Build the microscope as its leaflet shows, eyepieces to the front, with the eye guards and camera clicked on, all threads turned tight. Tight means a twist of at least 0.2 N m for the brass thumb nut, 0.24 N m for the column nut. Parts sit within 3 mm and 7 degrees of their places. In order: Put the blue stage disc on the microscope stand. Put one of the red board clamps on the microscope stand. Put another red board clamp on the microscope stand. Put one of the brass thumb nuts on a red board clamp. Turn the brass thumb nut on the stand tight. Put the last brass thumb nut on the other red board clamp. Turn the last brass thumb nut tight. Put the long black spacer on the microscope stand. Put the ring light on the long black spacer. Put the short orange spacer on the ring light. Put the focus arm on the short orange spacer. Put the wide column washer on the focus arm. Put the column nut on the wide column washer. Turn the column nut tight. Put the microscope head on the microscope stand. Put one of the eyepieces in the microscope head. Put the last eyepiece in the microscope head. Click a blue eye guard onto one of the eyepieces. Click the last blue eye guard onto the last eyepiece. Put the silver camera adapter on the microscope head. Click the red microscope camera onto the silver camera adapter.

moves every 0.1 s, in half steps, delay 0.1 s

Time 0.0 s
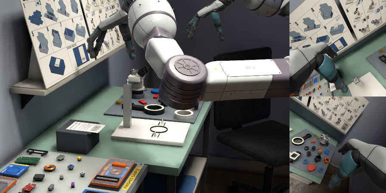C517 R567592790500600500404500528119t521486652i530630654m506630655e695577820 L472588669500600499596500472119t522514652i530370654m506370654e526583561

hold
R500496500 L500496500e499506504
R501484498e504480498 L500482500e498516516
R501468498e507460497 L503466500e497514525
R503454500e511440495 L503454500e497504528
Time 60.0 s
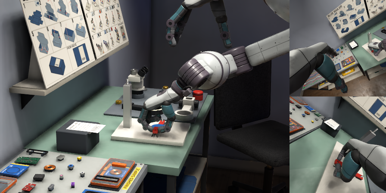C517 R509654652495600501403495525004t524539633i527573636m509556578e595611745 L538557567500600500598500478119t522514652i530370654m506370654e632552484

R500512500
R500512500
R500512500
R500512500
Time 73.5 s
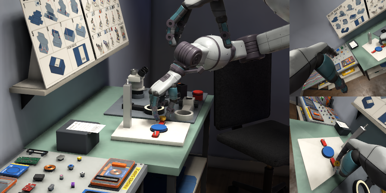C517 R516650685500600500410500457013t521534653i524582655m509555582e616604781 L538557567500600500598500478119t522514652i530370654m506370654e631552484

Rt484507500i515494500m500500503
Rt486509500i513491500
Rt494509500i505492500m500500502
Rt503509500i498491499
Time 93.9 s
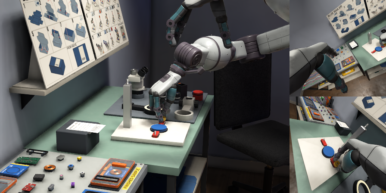C517 R516650684500600500410500457000t507544653i537572655m509555588e616604781 L538557567500600500598500478119t522514652i530370654m506370654e631552484

Rt511503499i493496498
Rt512504498i493495497
Rt511506498i494494498
Rt510507498i495493498
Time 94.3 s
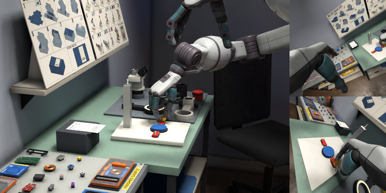C517 R516650685500600500410500457007t515538653i528578655m509555588e616604781 L537557567500600500598500478119t522514652i530370654m506370654e631552484

Rt505499500i497500500
Rt502497500i499503500
Rt501495500i500504500
Rt498497500i503503500
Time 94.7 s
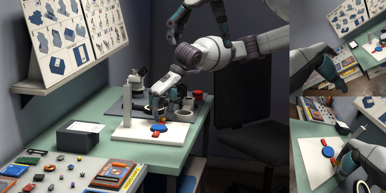C517 R516650685500600500410500457011t521536653i523580656m509555588e616604781 L538557567500600500598500478119t522514652i530370654m506370654e631552484

Rt491500500i509500500
Rt485505500i514495500
Rt484509500i514491500
Rt491509499i508491499
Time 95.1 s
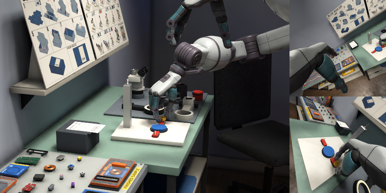C517 R516650685500600500410500457011t509536654i536579656m509555588e616604781 L538557567500600500598500478119t522514652i530370654m506370654e631552484

Rt500509499i501492498
R500502500t506509499i496492498
Rt508508499i495492498
Rt507504500i495495499
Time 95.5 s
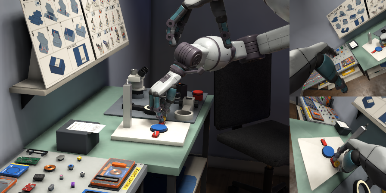C517 R516650685500600500410500457000t505545653i539571655m509555588e616604781 L538557567500600500598500478119t522514652i530370654m506370654e631552484

Rt508504500
Rt508503500i495496498
Rt510503499i494496498
Rt511503499i493496498
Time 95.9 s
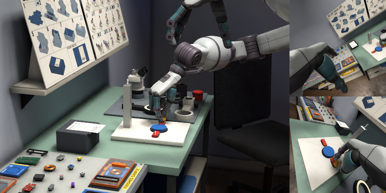C517 R516650684500600500410500457001t507543653i536573655m509555588e616604781 L538557567500600500598500478119t522514652i530370654m506370654e631552484

Rt512504499i493495498
Rt511505498i494494498
Rt510507498i495494498
Rt508508498
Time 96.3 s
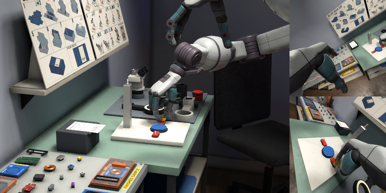C517 R516650685500600500410500457007t517538653i527577656m509555588e616604781 L537557567500600500598500478119t522514652i530370654m506370654e631552484

Rt503498500i498502500
Rt501495500i499505500
Rt500495499i501504499
Rt494498499i506502499
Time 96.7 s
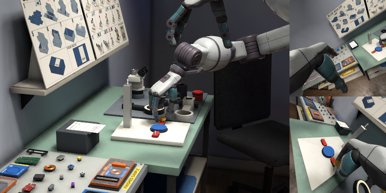C517 R516650685500600500410500457013t521534653i524581656m509555588e616604781 L538557567500600500598500478119t522514652i530370654m506370654e631552484

Rt487503500i512497500
Rt484508500i515493500
Rt488510500i511491500
Rt496509500i504491500
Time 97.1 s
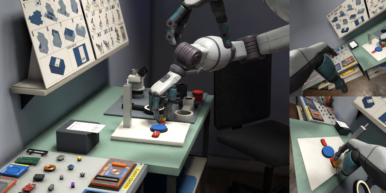C517 R516650685500600500410500457008t506538653i539577655m509555588e616604781 L538557567500600500598500478119t522514652i530370654m506370654e631552484

Rt504509500i497491499
Rt507509499i494491498
Rt508505500i495494498
Ri496496499
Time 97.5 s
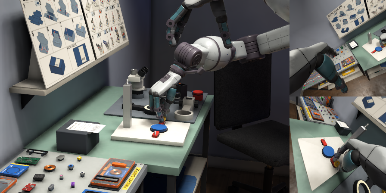C517 R516650684500600500410500457000t505546653i538570655m509555588e616604781 L538557567500600500598500478119t522514652i530370654m506370654e631552484

Rt509503500i496496498
Rt510503499i495497498
Rt511503499i494496498
Rt511503498i493496498
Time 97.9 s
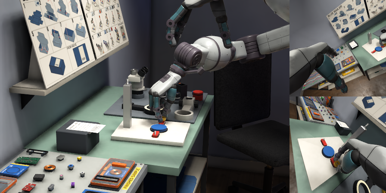C517 R516650685500600500410500457002t509542653i535574655m509555588e616604781 L538557567500600500598500478119t522514652i530370654m506370654e631552484

Rt511505498i493495498
Rt511506498i494494498
Ri495494498
Rt504499500i496501500
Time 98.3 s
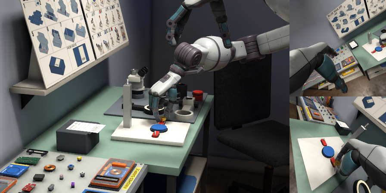C517 R516650685500600500410500457008t518538653i526578656m509555588e616604781 L537557567500600500598500478119t522514652i530370654m506370654e631552484

Rt502496500i499504500
Rt501495500i500504500
Rt497497499i504503499
Rt490501500i510499500
